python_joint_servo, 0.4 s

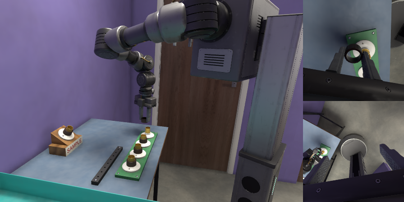R joints 150 25 -138 117 -52 40 -172, 453 -239 485, 0 0 -100, -26 -97 0, 110. L joints 79 13 -110 103 -70 -16 96, 427 98 94, 0 0 -100, -99 -11 0, 36. Torso joints 860. Camera -242 795 453, 65 -72 -26, -74 -68 4
right.servo_j([2.622, 0.434, -2.404, 2.039, -0.914, 0.705, -3.009])
right.gripper.move(0.110)
left.servo_j([1.377, 0.227, -1.928, 1.801, -1.218, -0.278, 1.667])
left.gripper.move(0.036)
torso.move(0.860)

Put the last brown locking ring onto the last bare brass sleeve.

right.servo_j([2.621, 0.433, -2.404, 2.038, -0.913, 0.704, -3.009])
left.servo_j([1.362, 0.252, -1.982, 1.928, -1.199, -0.351, 2.303])
left.gripper.move(0.027)
